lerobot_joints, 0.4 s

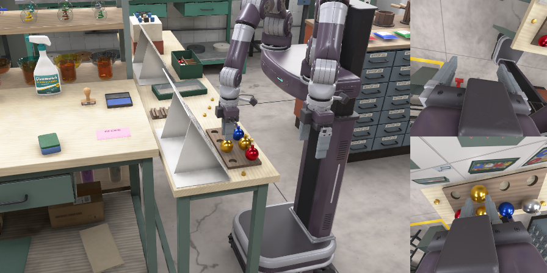R joints -47 46 30 71 0 33 47, 373 144 83, 0 0 -100, 0 -100 0, 30. L joints 60 15 25 104 0 36 -60, 239 500 225, 0 0 -100, 0 -100 0, 94. Torso joints 795. Base. Camera 834 1431 841, -24 -84 -49, -96 27 2
{"right_j1.pos": -46.6, "right_j2.pos": 45.7, "right_j3.pos": 30.2, "right_j4.pos": 70.6, "right_j5.pos": 0.3, "right_j6.pos": 33.3, "right_j7.pos": 46.6, "right_grip.pos": 32, "left_j1.pos": 60.0, "left_j2.pos": 15.3, "left_j3.pos": 25.0, "left_j4.pos": 104.2, "left_j5.pos": 0.0, "left_j6.pos": 35.6, "left_j7.pos": -60.0, "left_grip.pos": 100, "t1.pos": 794.7, "forward.pos": 0.0, "left.pos": 0.0, "turn_left.pos": 0.0}

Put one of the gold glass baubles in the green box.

{"right_j1.pos": -46.4, "right_j2.pos": 47.1, "right_j3.pos": 30.7, "right_j4.pos": 70.0, "right_j5.pos": 0.2, "right_j6.pos": 31.8, "right_j7.pos": 46.4, "right_grip.pos": 32, "left_j1.pos": 60.0, "left_j2.pos": 15.3, "left_j3.pos": 25.0, "left_j4.pos": 104.2, "left_j5.pos": -0.1, "left_j6.pos": 35.6, "left_j7.pos": -60.0, "left_grip.pos": 100, "t1.pos": 794.7, "forward.pos": 0.0, "left.pos": -0.2, "turn_left.pos": 0.0}
